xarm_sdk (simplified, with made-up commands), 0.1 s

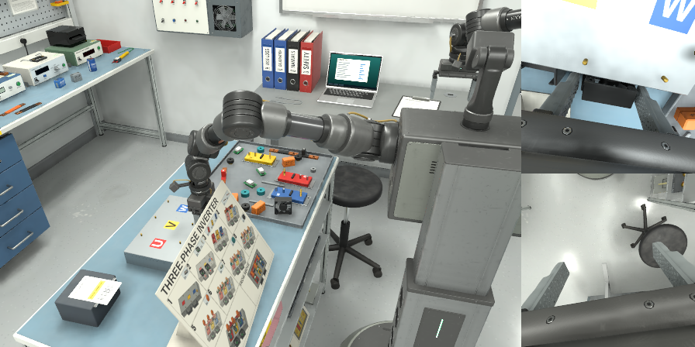R 457 -3 348, 0 0 -100, 0 100 0, 110. L -34 742 55, 1 1 -100, 100 -4 1, 71. Base. Camera -996 268 928, 80 23 -55, 26 -97 -3
right.set_servo_cartesian([456.8, -3.3, 347.6, -179.9, 0.0, -180.0])
right.set_gripper_position(850)
left.set_servo_cartesian([-34.1, 742.3, 55.1, 179.7, -0.4, 87.8])
left.set_gripper_position(551)
base.move(0.0, 0.0, 0.0)

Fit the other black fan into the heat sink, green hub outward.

right.set_servo_cartesian([456.6, -3.3, 347.6, -180.0, 0.0, -180.0])
left.set_servo_cartesian([-34.1, 742.6, 66.8, 179.7, -0.4, 87.8])
base.move(0.0, -0.1, 0.0)
